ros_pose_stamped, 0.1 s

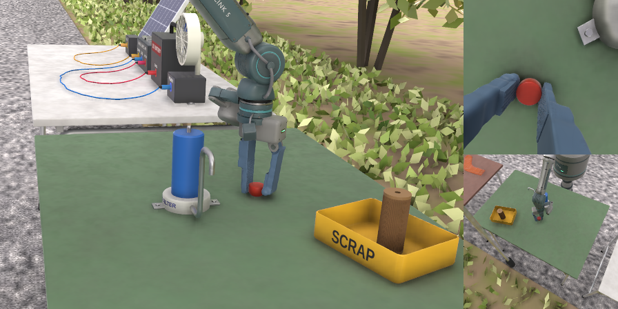R 677 193 814, -1 0 -100, -83 55 0, 31. Camera 477 -971 1250, 13 94 -30, 99 -12 6
pose: {position: {x: 0.6767, y: 0.1933, z: 0.8143}, orientation: {x: 0.472, y: -0.882, z: 0.000, w: 0.003}}
gripper: {position: 0.0308}

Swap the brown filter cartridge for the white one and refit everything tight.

pose: {position: {x: 0.6755, y: 0.1922, z: 0.8355}, orientation: {x: 0.483, y: -0.875, z: 0.000, w: 0.004}}
gripper: {position: 0.0220}
